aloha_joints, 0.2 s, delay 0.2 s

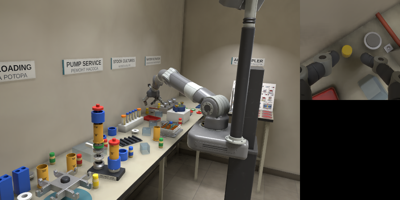R joints 29 69 -44 47 45 50 47, 699 -640 113, 42 -39 -82, -64 -76 3, 35, tips 0 -30 176, 30 125 156, 0 28 178, -30 125 157. Torso joints 696. Base. Camera -73 1228 595, 37 -90 -22, -92 -39 3
[0.511, 1.207, -0.765, 0.828, 0.777, 0.868, 0.820, 0.23, 0.000, -0.030, 0.176, 0.030, 0.125, 0.156, 0.000, 0.028, 0.178, -0.030, 0.125, 0.157, 0.696, 0.000, 0.000, 0.000]

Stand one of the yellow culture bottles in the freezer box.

[0.518, 1.227, -0.765, 0.800, 0.788, 0.846, 0.839, 0.23, 0.000, -0.030, 0.176, 0.030, 0.125, 0.157, 0.000, 0.028, 0.178, -0.030, 0.125, 0.157, 0.696, 0.000, 0.000, 0.000]
